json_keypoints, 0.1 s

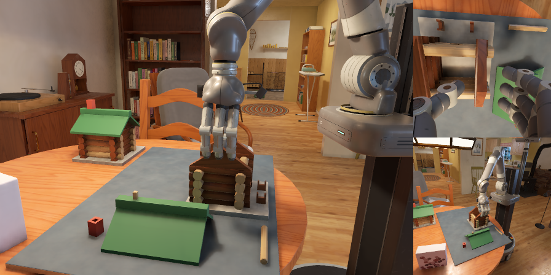R 487 122 184, 2 6 -100, 24 97 7, 60, tips 0 -42 176, 30 41 178, 0 41 178, -30 41 178. Base. Camera 566 832 404, -6 -96 -27, -100 5 2
{"arm": {"points": [485.6, 114.2, 303.3, 477.8, 83.5, 180.9, 497.1, 160.4, 186.2], "thumb": [0.0, -41.9, 175.6], "index": [30.3, 41.0, 177.9], "middle": [0.0, 40.9, 178.2], "ring": [-30.3, 40.9, 178.1]}, "base": [0.0, 0.0, 0.000]}

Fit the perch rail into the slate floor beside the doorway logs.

{"arm": {"points": [481.4, 124.2, 335.2, 467.4, 69.4, 211.2, 498.9, 194.4, 219.7], "thumb": [0.0, -69.9, 175.6], "index": [30.3, 70.0, 177.9], "middle": [0.0, 69.9, 178.2], "ring": [-30.3, 69.8, 178.1]}}
